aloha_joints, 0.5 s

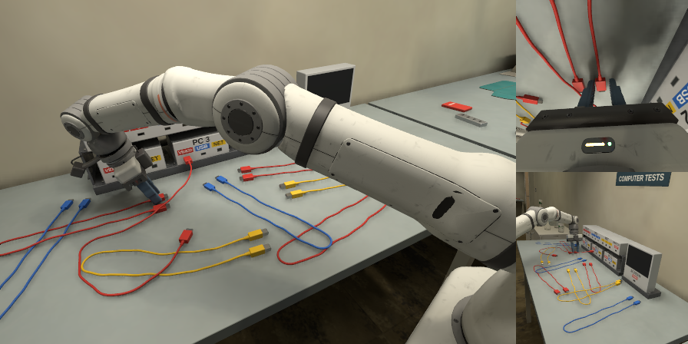R joints -23 65 40 -15 88 132, 729 214 17, -9 -33 -94, 96 -29 1, 27. Torso joints 404. Camera 141 381 412, 65 -55 -53, -67 -74 -5
[-0.394, 1.141, 0.691, -0.268, 1.530, 2.303, 0.24, 0.404]

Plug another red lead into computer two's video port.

[-0.394, 1.143, 0.686, -0.268, 1.533, 2.302, 0.00, 0.404]
